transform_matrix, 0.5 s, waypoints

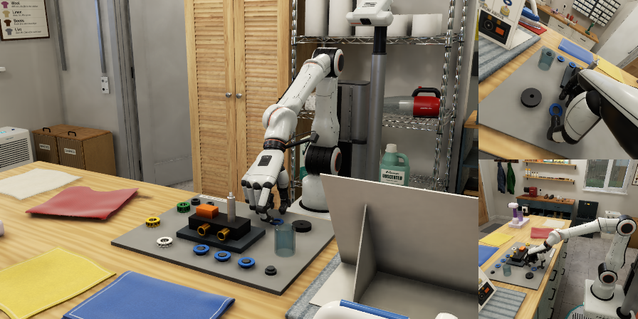R 571 46 25, 2 17 -99, 100 -8 0, 27, tips 23 32 155, 23 101 157, 9 62 105, -14 57 94, -31 55 85. Base. Camera 1719 571 578, -84 -47 -29, -48 88 -2
matrix: 0.083 0.996 0.018 0.571 0.982 -0.085 0.171 0.046 0.172 0.003 -0.985 0.025; gripper: 0.027; thumb: 0.023 0.032 0.155; index: 0.023 0.101 0.157; middle: 0.009 0.062 0.105; ring: -0.014 0.057 0.094; little: -0.031 0.055 0.085
base: 0.000 0.000 0.000

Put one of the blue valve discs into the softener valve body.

matrix: 0.085 0.996 0.020 0.572 0.981 -0.088 0.175 0.045 0.177 0.005 -0.984 0.010; index: 0.023 0.100 0.157; middle: 0.009 0.062 0.104; ring: -0.014 0.057 0.093; little: -0.030 0.055 0.085
